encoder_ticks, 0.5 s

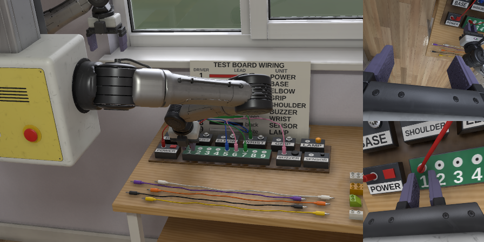R joints 64 53 -102 113 31 -59 80, 484 -254 63, 47 1 -88, 1 -100 -1, 19. L joints 83 11 -64 91 83 -115 78, 506 -7 399, 0 0 -100, 0 -100 0, 94. Torso joints 491. Base. Camera -1072 -758 974, 85 28 -45, 27 -96 -9
2778,2655,891,3329,2405,1382,2960,19,2993,2168,1324,3087,2994,738,2931,94,491,0,0,2048

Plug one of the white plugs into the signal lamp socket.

2932,2847,791,3424,2677,1478,2505,19,2993,2169,1324,3087,2993,738,2931,94,491,0,0,2048
